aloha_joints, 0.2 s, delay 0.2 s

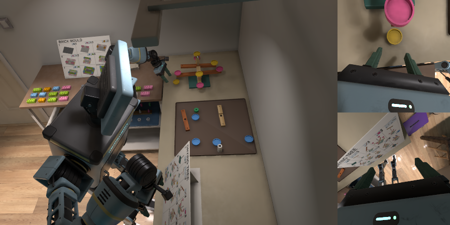R joints 143 42 -87 104 -63 106 -114, 431 -198 403, 0 0 -100, 0 -100 0, 110. L joints 107 136 -121 78 -40 46 -81, 25 756 48, 49 4 -87, 9 -100 1, 62. Torso joints 429. Base. Camera 727 -471 1274, -35 56 -75, 91 39 -12
[1.867, 2.370, -2.118, 1.359, -0.692, 0.806, -1.421, 0.56, 2.497, 0.742, -1.515, 1.819, -1.099, 1.849, -1.986, 1.00, 0.429, 0.000, 0.000, 0.000]

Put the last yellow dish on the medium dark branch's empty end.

[1.876, 2.353, -2.126, 1.347, -0.691, 0.801, -1.416, 0.56, 2.497, 0.741, -1.515, 1.818, -1.099, 1.849, -1.986, 1.00, 0.429, 0.000, 0.000, 0.000]
